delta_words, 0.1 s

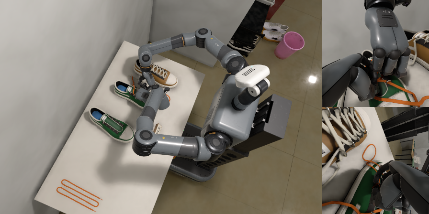R 42 1368 613, -47 82 -33, 80 25 -54, 4, tips 17 32 108, 25 61 109, 6 43 74, -13 40 66. L 37 1380 568, -9 98 20, 88 17 -44, 0, tips 17 -40 107, 24 -50 109, 6 -44 68, -13 -41 61. Base. Camera 1452, 10 93 34, 99 -11 0

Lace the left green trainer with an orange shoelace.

R left 2 down 5 near 2 tipaway 0 open 1t499500500i500500500m500500500r500500500 L right 0t501497499i500503499m500500500r500500500 B500500500
